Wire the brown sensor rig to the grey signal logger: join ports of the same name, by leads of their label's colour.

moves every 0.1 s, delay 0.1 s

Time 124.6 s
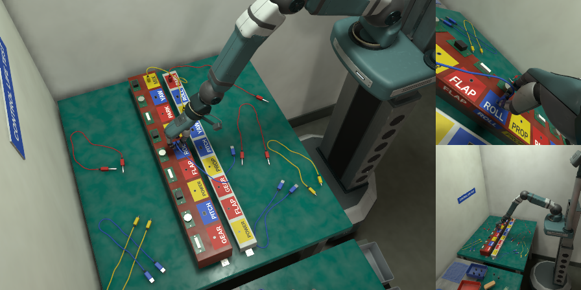C556 R463782439492600499408492463000t517538624i516558625m507545563e541660471

R499510500
R498508500
R498507499
R500506499
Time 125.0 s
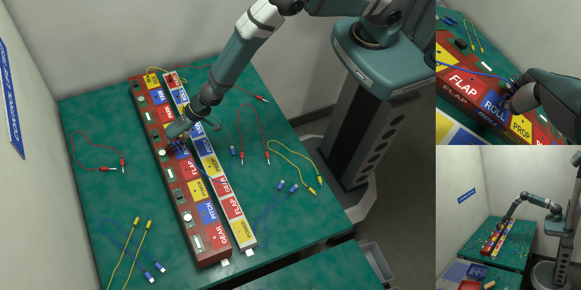C556 R463783438492600499408492463000t517537624i516558625m507545563e540661471

R501506499
R502506500
R502506502
R501506503
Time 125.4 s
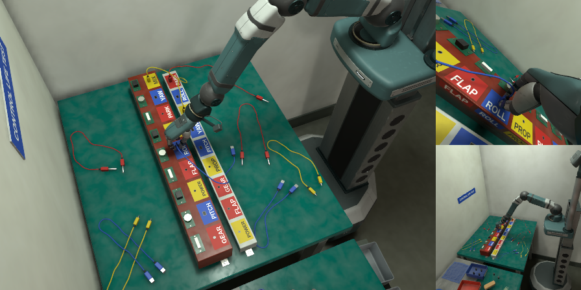C556 R464783438492600499408492463000t516537624i516558625m507545563e540661471

R500506503
R498506503
R498506502500500499500
R499506501
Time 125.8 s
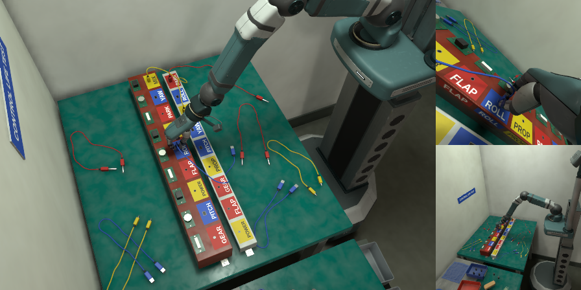C556 R463783439492600499408492463000t517537624i516558625m507545563e540661471

R500507500
Rt501525490
hold
hold
R500508501
R500509501
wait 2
R500505501
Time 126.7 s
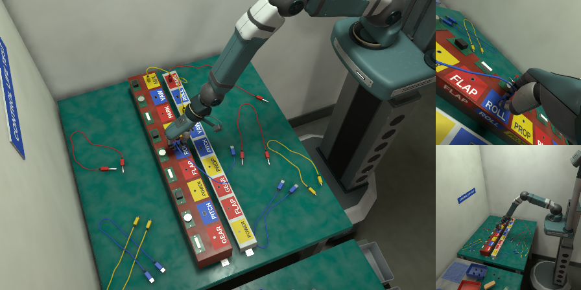C556 R463783438492600498407492463000t517537624i516558625m507545563e540661471

R500502501t500519492i503481492
R500502501t500507498i501493498
R500502501t500499500i500501500
Rt500497500i500503500
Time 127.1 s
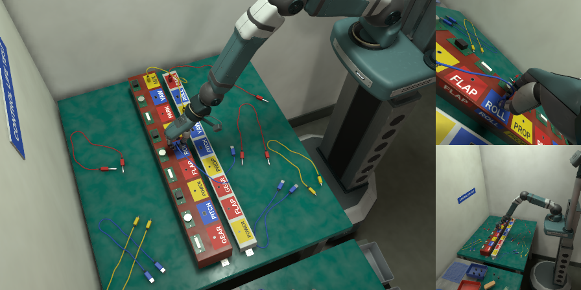C556 R463783438492600499407492463000t516537624i516558625m507545563e540661471

Rt500495500i500504500
Rt499490500i499509500m500498503
Rm500499504
Rt499495500i500504500m500500506
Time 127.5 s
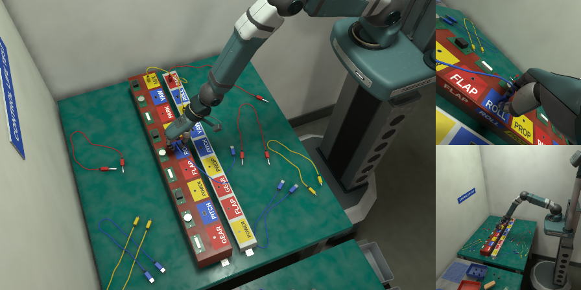C556 R463784439492600499407493463008t516532624i516563626m507545563e540661471

Rm500500504
Ri500499500m500498505
R500499500m500498504
R500492500m499500505
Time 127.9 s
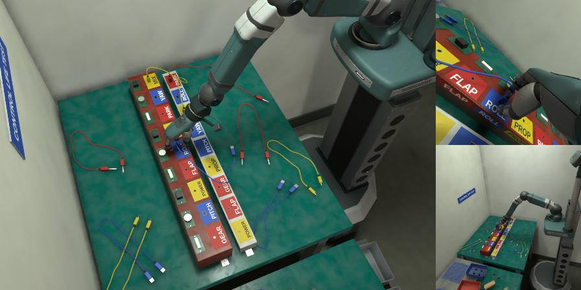C556 R463783439492600499407492463015t515526624i515568626m507544569e540661471

R501484500m499500502
R501476500m500501502
R502472501m500501501
R502470501
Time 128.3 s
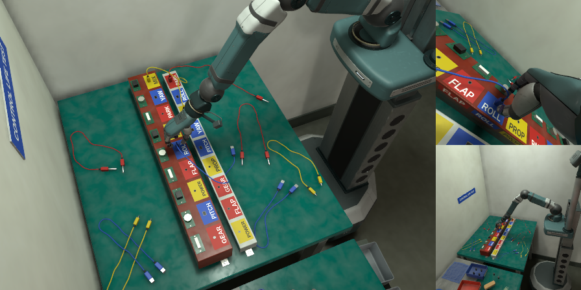C556 R464779439492600499407492463014t515526624i515568626m506543573e542656472

R501472500
R500482500
hold
hold
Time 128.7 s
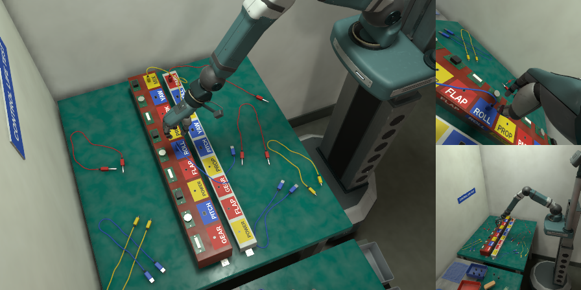C556 R464766439492600499407492463015t515526624i515568626m506544574e546648473

hold
R511493502499502498500t500505500i500494500
R524489505498504496500
R537498509497504495500i501494500
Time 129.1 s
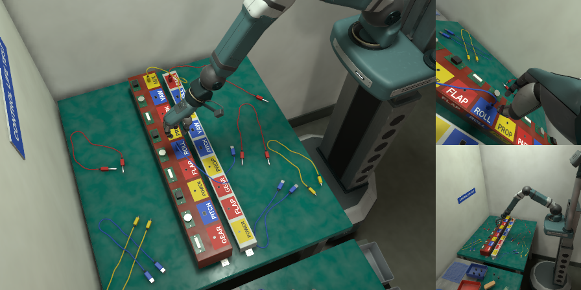C556 R466765439494600498407493464013t515527624i515567626m506544574e547646474

R545510510497505494500t500501500
R547519510498505494500t500505499i501493498m500500499
R547523510498504494500t500501500i500497499m500499500
R546526510498504494500t500505499i500495499m500500499
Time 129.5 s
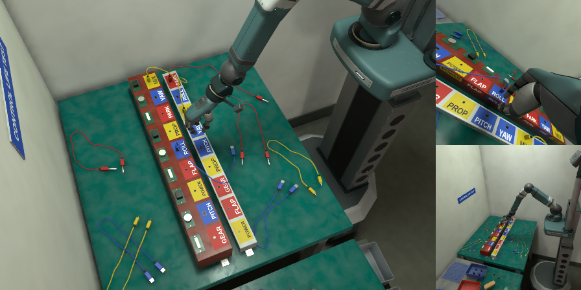C556 R484768443501600494404499471006t516532624i516560625m506544574e551639475

R543529510498504495500t499500501i499503501m500500501
R540532509498504495500
R535533508498504495500
R526532506499504495500t500499500
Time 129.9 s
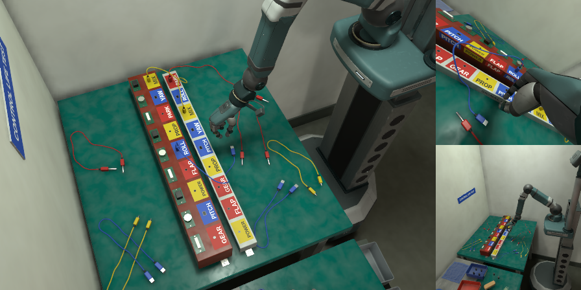C556 R502778447507599491403505476002t515534624i516558625m506543574e550642473

R517528503499503496500
R508517501
hold
hold
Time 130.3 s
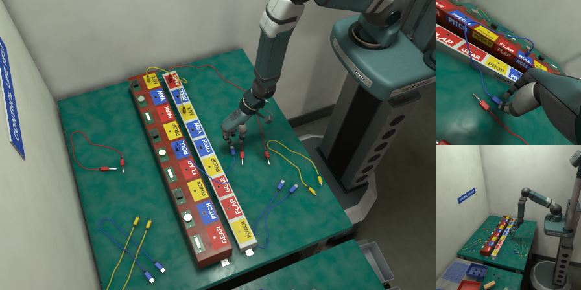C556 R512791449513599489402511481004t515533625i516560625m506544575e546650470

hold
R496504496
R493509492500499500500
R493513492
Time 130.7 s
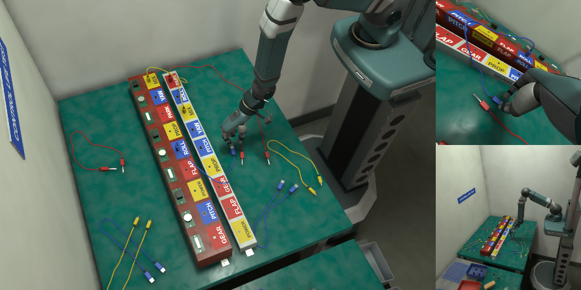C556 R512792449513598489402511481004t515533625i516560625m506544575e546651470

R494514494
R497513497
R498511498
R500509499
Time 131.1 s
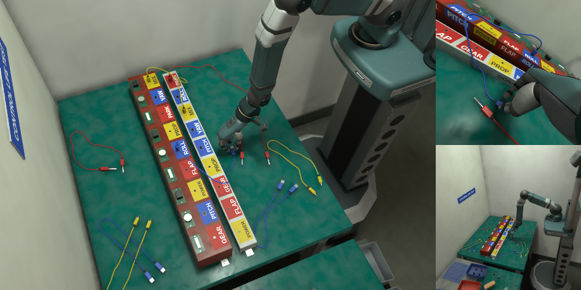C556 R509798446513598489403511480004t515533625i516560625m506544575e543657468

R500506500
R502503501500500500500
R504501501
R505502501
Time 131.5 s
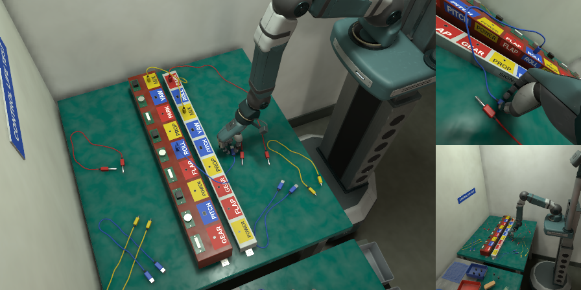C556 R509801446513598489403511480004t515533624i516560625m506544575e543659467

R505502501
R505502501
R504502501
R504502501
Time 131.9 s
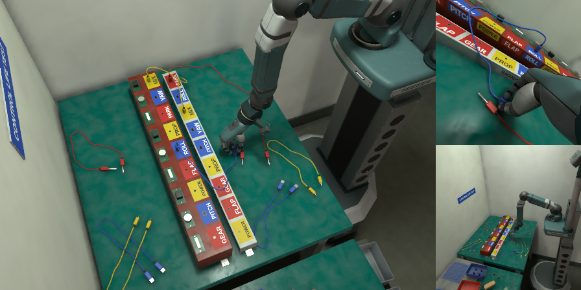C556 R511801446513598488403511479005t515533624i516560625m506544575e543660467

R504502501500499501500
R503502500499498504500
R503502500499498506500
hold
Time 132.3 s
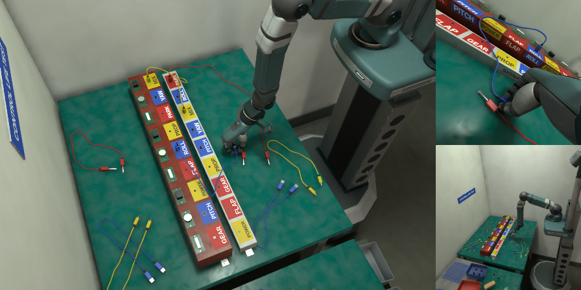C556 R513802447511599488403508478005t515533625i515560626m506544575e542661466

hold
R500500500500500500500
Rt500506500i501495500
hold
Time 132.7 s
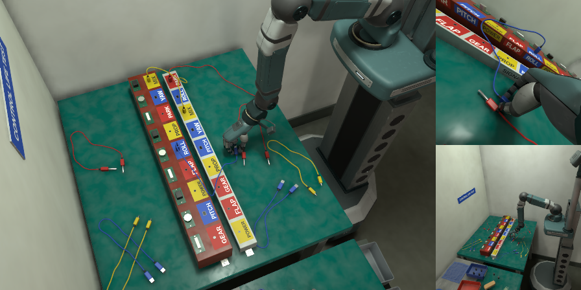C556 R513802447508599487403505477005t515533625i515561626m506544575e542661466

Rt500501500i501494500
Rt500504498i500496498m500500499
Rt501508497i501492497m500500497
Rt501512496i501492496
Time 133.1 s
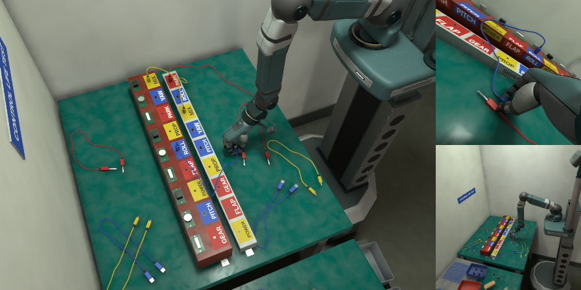C556 R513802447508599487403505477003t515533625i516558626m506544575e542661466

Rt501511497m500500497
Ri501491497m500500497
Rm500500497
Rm500500497
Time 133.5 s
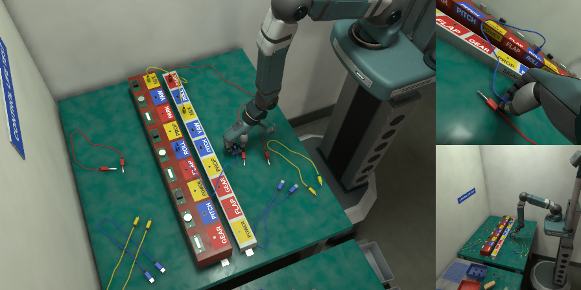C556 R513802447508599487403505477001t515535624i516558625m506544570e542661466

hold
Rt502511497i502490497m500500497
R500499500m500500497
R500497500m500500497
R501494500m500500497
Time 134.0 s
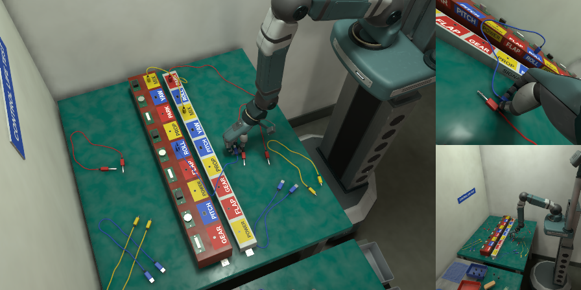C556 R513802446508599487403505477001t515535624i516558626m506544567e542661466

R501489500
R500485500
R499487500m500501498
R500493500
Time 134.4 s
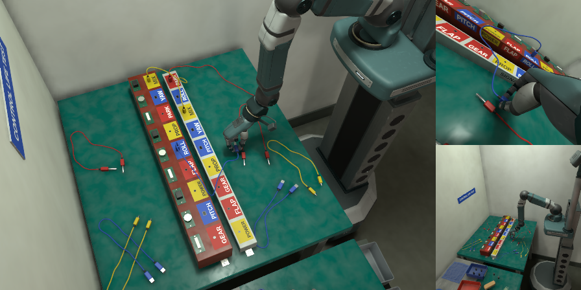C556 R513797447508599487403505477001t515535624i516558626m506544564e544657467

R500498500
hold
hold
R495492508500502501500
R489486518500504502500
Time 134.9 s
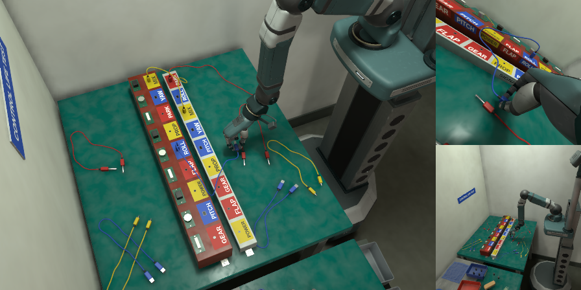C556 R513796447508599487403505477002t515535624i516558626m506545562e544655467

R483490529501506502500
R478498536501508501500
R475506539501509502500
R477512539501509502500
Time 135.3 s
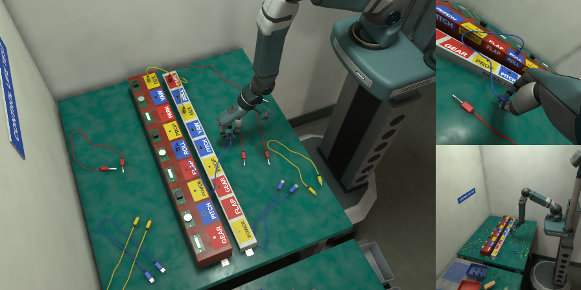C556 R506792458504599488401503486002t515535624i516558626m506545562e543652476

R481516534501508502500t503511496
R485517527501506501500
R490516518501503501500
R494514510
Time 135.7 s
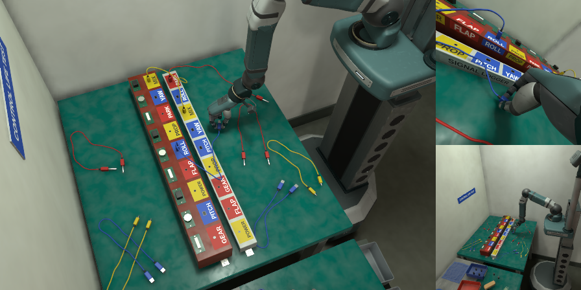C556 R497799471501599488400501497001t516536624i516558626m506545562e537659485

R498509504
R500503502
hold
hold
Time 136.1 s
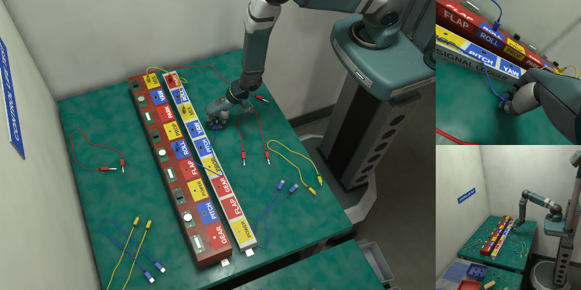C556 R496802474500599489400500498002t516535624i517558626m506545562e535663486

R500501500504494500500
R500501499508488501500t502509497i501492497
R501502498510486501500t502508498i500493498
R501502498510486501500i500494498m500500501
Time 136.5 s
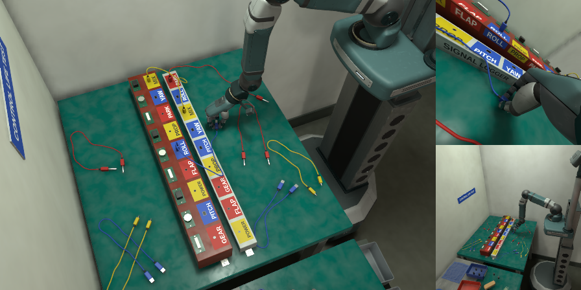C556 R496802474499600497401499487002t516535624i517558625m506545562e536663486

R501503498510486502500t501507498
R501503498510486503500
R502504498510485503500t499506498i501494498m500499501
R501504498510485503500m500499502
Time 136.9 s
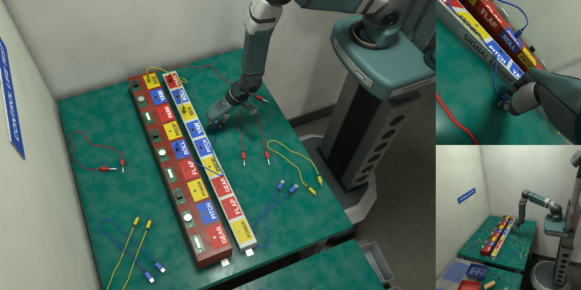C556 R496802474495599510406499466002t519536624i516558626m507545563e536663484

R501505499510486504500t497505499
R502505499510486505500
R502505499510486505500t496504499m500500501
R502506499510486506500
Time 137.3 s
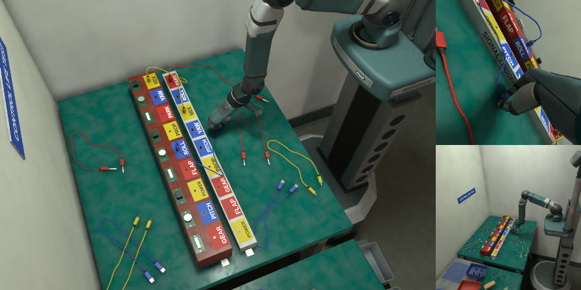C556 R496802473486597521414499449000t519536624i516559626m507544565e536663482

R502506500510487507500t495504499
R502506500509487507500t497505499
R502506500509487508500
R503507500509488509500
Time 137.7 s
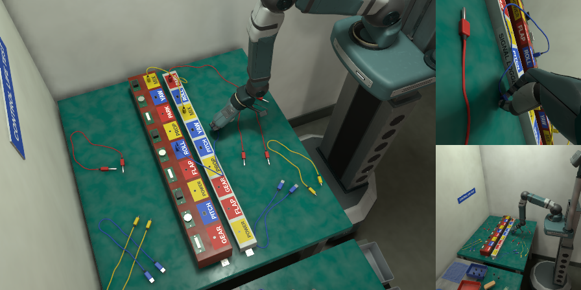C556 R496802473470590531427499431000t518537624i515560626m507544566e536665481

R503507500509488510500
R503507500509488510500
R502507500509489511500
R502507500509490512500
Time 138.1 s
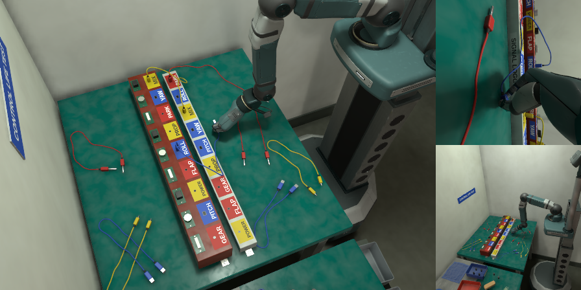C556 R497802473451579536440499420000t518538624i515562626m507544566e535669479

R503507499509491512500
R503507499509491513500
R502507500508492513500
R502506500507493513500
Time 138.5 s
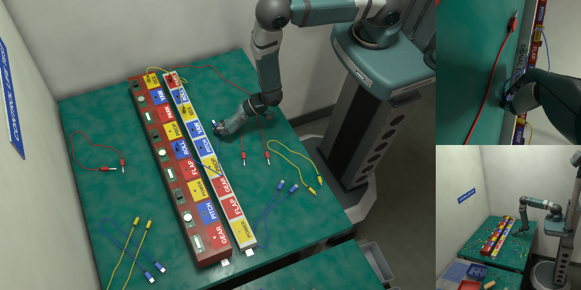C556 R497803473434566537450499413000t516538624i515562626m507544566e534678478

R502505500505496508500
hold
Rt502503499
hold
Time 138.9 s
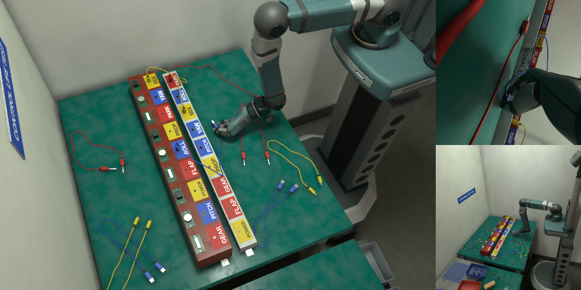C556 R497803473425554537455499411000t515538624i515562626m507544566e533684477

hold
Rt503505498i502490497
R501502500t503508497i502487496m500500499
R501499500t503509497i502486496
R501494499m500501498
R501485499m500501498
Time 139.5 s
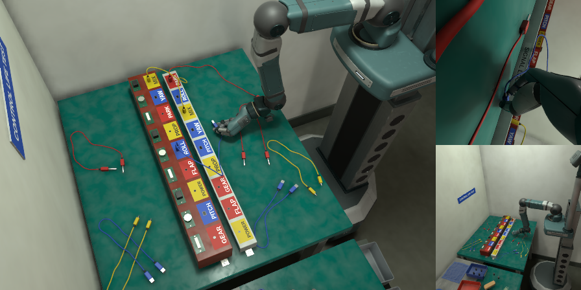C556 R497803474425554537455500411000t517538623i515561626m507544565e533684477

R500479500t500507498i501491497
R500486500t501507498i501492498
Rt501508498
Ri501493498
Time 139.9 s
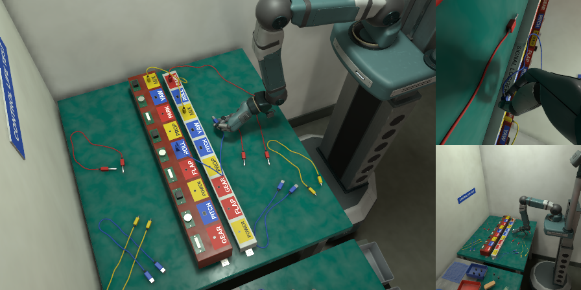C556 R497797473425555537455500410001t517536624i516559626m507545563e534677477

R500500500
R500498501501500500500
R499492503505499495500
R497486505508498489500
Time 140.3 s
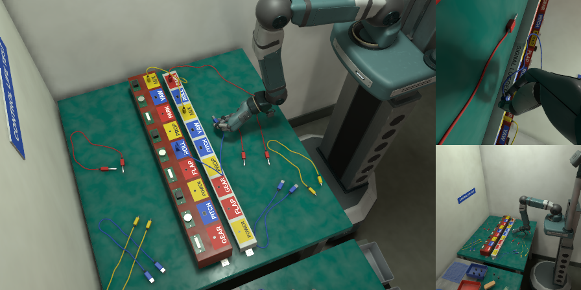C556 R497796473425555537456500410002t517536624i516559626m507545563e534677477

R496486508510498486500
R495490511510498486500t501510497i501491497
R494493513510498485500t502511497i502490497
R493495514510498485500t502511496
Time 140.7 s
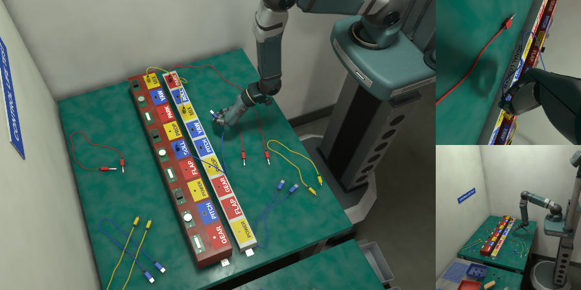C556 R496791477434561543460521411001t518536624i516559626m507545563e537662480

R493496514509498485500
R493497514508498485500t501511496
R492498514508497484500i501489496
R492500515507497484500
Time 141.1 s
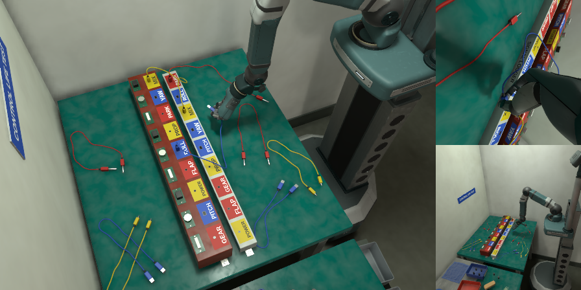C556 R493790483447568550471541414001t518537624i516560626m507545563e540653485

R492501515507497484500
R491502514506496483500
R490503514505496483500
R491504514505496484500
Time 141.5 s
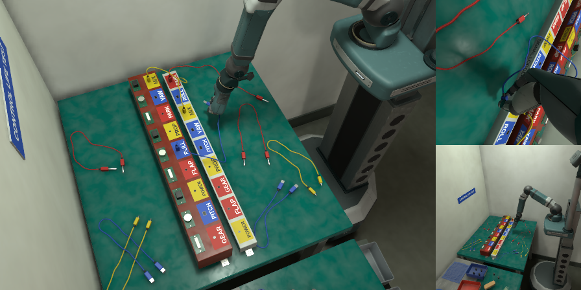C556 R490790489459573555485554417001t518537624i516559626m507545563e540651489

R490504513504495484500
R489505512503495483500
R488506511503495483500
R487508509502494484500
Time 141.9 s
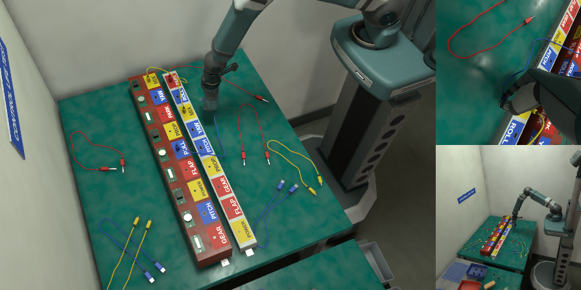C556 R486792495476578558508561421001t518537624i516559626m507545563e537657492

R486509505501494485500
R486509501501494487500
R491506500500496492500
hold
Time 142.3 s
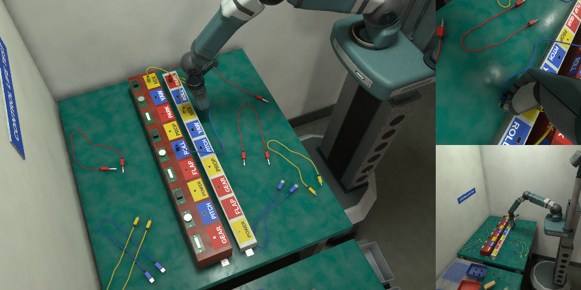C556 R480796498489581558529558424001t518537624i516559626m507545563e532671493

hold
hold
R497500497500499502500
R494500495499497505500
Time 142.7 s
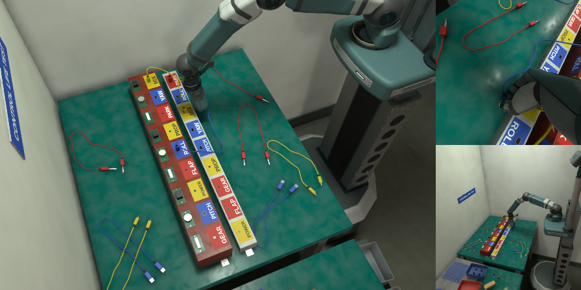C556 R479797498490581558531558425001t518537624i516559626m507545563e532673493

R496500496499493510500
R500499498499491513500
R501498499499490514500
R501499499500489514500
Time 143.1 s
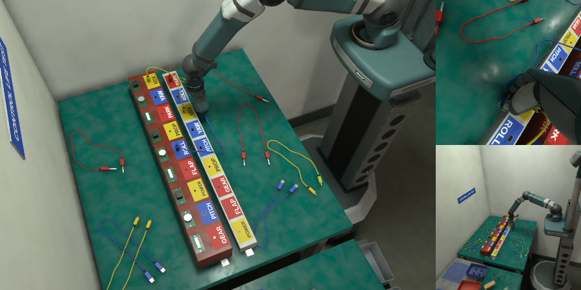C556 R477797496475579555530561426001t519537624i516559626m507545563e533668492

R501499499500489514500
R502499499501489514500t496509497i502488496
R502500499501489514500
R501501498502489513500
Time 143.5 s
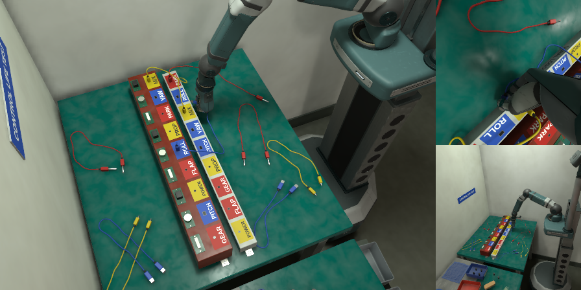C556 R477796496450571549528567431000t521537624i516559625m507545563e535661492

R500502498503488513500
R499502498504488513500
R500502499504488513500
R500502499505488512500
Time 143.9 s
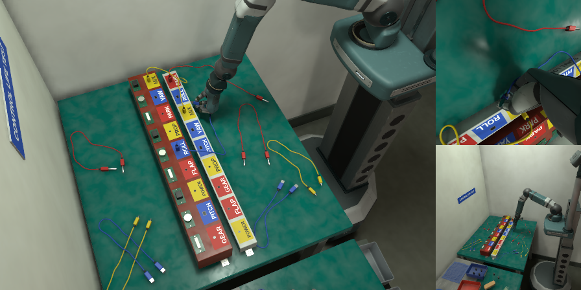C556 R477796495429558541526575439000t521537624i516559625m507545563e536660492

R500503499506488512500
R499504499506488512500
R498503498507489511500
R498503498507489510500
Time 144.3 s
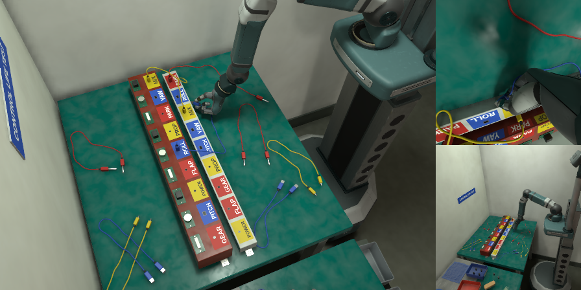C556 R478796494414540531521584450000t520537624i516559625m507545563e535664492

R498503498505493507500
hold
hold
hold
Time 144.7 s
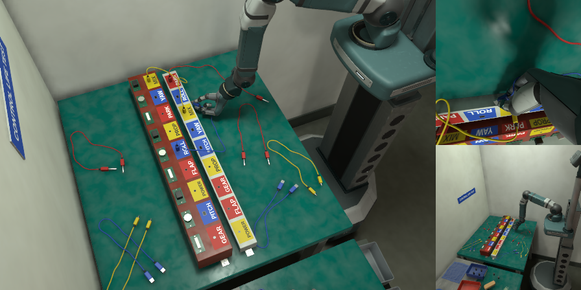C556 R477797494408530524517589458000t519537624i516559625m507545563e534667492

R496493500495506500500t497512496i502486495
R494486502490512500500t497513496i502485495
R494484503489514500500
R494484504489514500500
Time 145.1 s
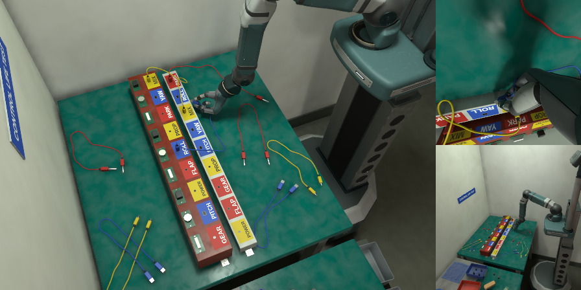C556 R477794495410531530513586450000t518537624i516559625m507545563e534664492

R496484504489514500500
R496484504488514500500
R495485504488514501500
R495486504489514501500
